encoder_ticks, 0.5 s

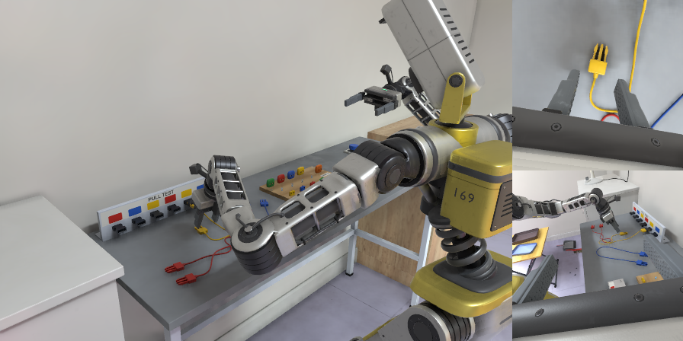R joints 51 40 -21 102 -54 78 -46, 416 -99 1118, -10 98 -18, 99 11 7, 110. L joints 5 66 0 109 -122 78 23, 449 434 852, 45 4 -89, 9 -100 0, 46. Torso joints 347. Base. Camera -502 851 1405, 80 -48 -37, -52 -85 0
2629,2503,1810,3214,1429,2931,1524,110,2106,2796,2052,3290,661,2937,2309,46,347,0,0,2048

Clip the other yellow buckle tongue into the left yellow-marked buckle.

2629,2504,1810,3214,1429,2931,1524,110,2144,2767,2000,3244,639,2918,2283,46,347,0,0,2048
